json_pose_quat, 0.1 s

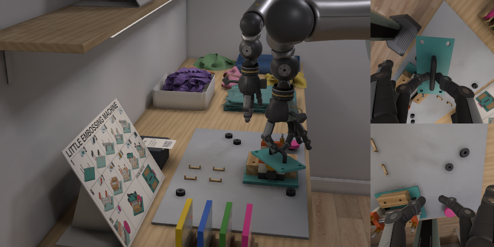R 478 -151 149, -1 0 -100, -10 -100 0, 26, tips 0 -23 145, 23 102 129, 0 21 147, -23 102 129. L 362 180 177, 1 0 -100, 82 57 1, 6, tips 0 14 144, 23 -84 143, 0 -10 146, -23 -85 143. Base. Camera 337 1568 765, 19 -92 -35, -98 -21 -1
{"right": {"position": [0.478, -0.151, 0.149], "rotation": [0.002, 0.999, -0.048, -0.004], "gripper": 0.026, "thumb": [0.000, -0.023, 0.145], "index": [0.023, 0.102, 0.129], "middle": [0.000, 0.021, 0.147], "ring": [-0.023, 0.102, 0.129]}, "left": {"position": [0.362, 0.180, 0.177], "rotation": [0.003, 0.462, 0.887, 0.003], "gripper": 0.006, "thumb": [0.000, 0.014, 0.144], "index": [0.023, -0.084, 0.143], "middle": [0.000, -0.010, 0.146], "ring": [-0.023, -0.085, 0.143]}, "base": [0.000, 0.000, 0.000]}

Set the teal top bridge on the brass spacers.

{"right": {"position": [0.497, -0.188, 0.129], "rotation": [0.002, 0.996, -0.084, 0.000], "thumb": [0.000, -0.023, 0.144], "index": [0.023, 0.102, 0.130], "middle": [0.000, 0.020, 0.147], "ring": [-0.023, 0.102, 0.130]}, "left": {"position": [0.356, 0.129, 0.178], "rotation": [0.003, 0.588, 0.809, 0.002], "gripper": 0.000, "thumb": [0.000, -0.003, 0.136], "index": [0.023, -0.082, 0.143], "middle": [0.000, 0.017, 0.131], "ring": [-0.023, -0.084, 0.142]}}
